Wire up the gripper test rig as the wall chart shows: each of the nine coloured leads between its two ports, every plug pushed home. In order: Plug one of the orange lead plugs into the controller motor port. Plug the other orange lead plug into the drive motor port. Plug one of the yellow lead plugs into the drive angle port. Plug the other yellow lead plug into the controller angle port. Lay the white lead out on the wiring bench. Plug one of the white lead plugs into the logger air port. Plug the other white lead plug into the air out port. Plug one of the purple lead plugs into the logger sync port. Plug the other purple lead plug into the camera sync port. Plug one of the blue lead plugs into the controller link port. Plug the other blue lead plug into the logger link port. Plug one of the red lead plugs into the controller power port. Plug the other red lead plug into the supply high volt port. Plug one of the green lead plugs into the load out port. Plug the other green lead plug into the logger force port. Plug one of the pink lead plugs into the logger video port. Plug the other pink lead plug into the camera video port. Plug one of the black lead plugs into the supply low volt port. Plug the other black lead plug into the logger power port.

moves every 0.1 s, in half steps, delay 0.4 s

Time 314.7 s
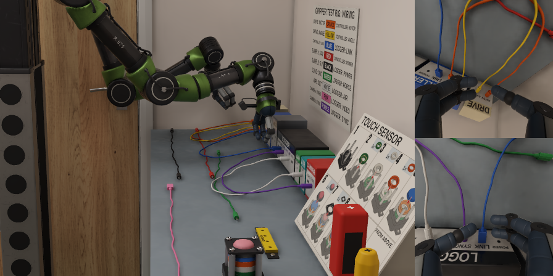C514 R543615707499600500477499597021t500480630i512518631m488519631e460573690 L519606796541591501461516591021t500520629i512482631m488481630e424589777

hold
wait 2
R498492500 L498492498
R498482500e502482500 L498482498e504482500
R498468500e502466500 L498466498e502466500
R498452500e502450500 L498452500e502450500
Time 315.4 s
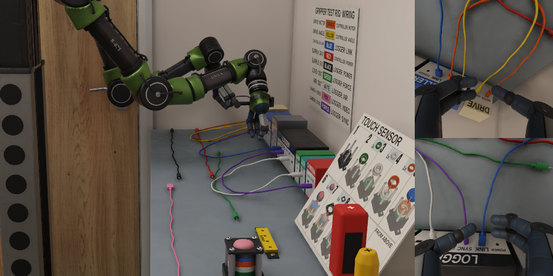C514 R540614707500600500476500597021t500480630i512518631m488518631e458574690 L519606796541591501461516591021t500520629i512482631m488481630e425589777

R498440498e502442500 L498440500e504444500
R498430498e504440500 L498430500e508440501
R498432498e504440500 L498432500e508440501
R498436500e504440500 L498438498e506442501
R498442500e502442500 L498442498e504442500
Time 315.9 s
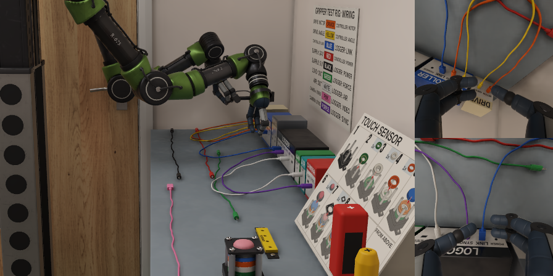C514 R540608707500600500476500597021t500480630i512518631m488518631e458570690 L519601796541591501461516591021t500520629i512482631m488481630e425585777

R498442500e502442500 L498442498e504442500
R498440500e502442500 L498440500e504442500
R498442498e502442500 L498442500e502442500
R498442498e502442500 L498442500e502442500
R498444498e502442500 L498444500e502442500
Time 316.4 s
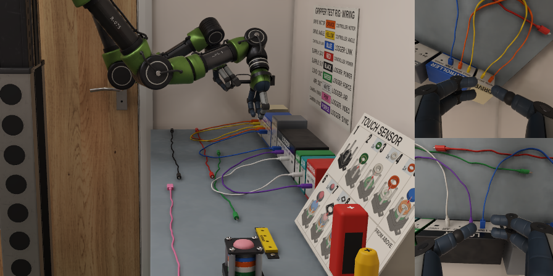C514 R540595707500600500476500597021t500480630i512518631m488518631e458557690 L519587795541591501461516591021t500520629i512482631m488481630e425571777

R498444500e502442500 L498444498e502442500
R498444500e502442500 L498442498e502442500
R498444500e502442500 L496442498e502442500
R496442498e502442500 L496442500e502442500
R496442498e502442500 L496442500e502442500
